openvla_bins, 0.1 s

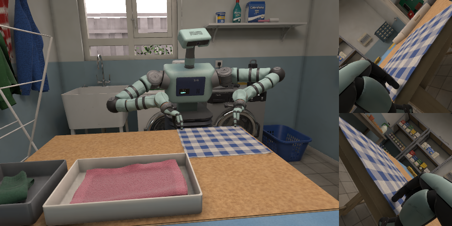R 47 77 1041, 23 96 -13, 45 -22 -87, 20, tips 13 17 104, 13 63 105, 5 37 62. L 336 64 1066, -12 98 -16, 32 19 93, 20, tips 13 -17 105, 12 -63 106, 5 -36 62. Base. Camera 1161, -2 -97 -25

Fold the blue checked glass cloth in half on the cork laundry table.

128 128 130 128 128 128 60 128 128 128 128 128 128 128 128 128 128 128 130 128 128 128 60 128 128 128 128 129 128 128 128 128 128 128 128
